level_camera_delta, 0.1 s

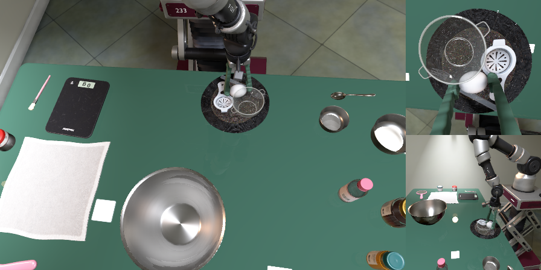R 39 792 495, 1 100 -6, -99 0 -17, 56. Camera 1576, -9 92 39, 100 9 0

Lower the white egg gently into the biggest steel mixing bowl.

R499492503501500500496
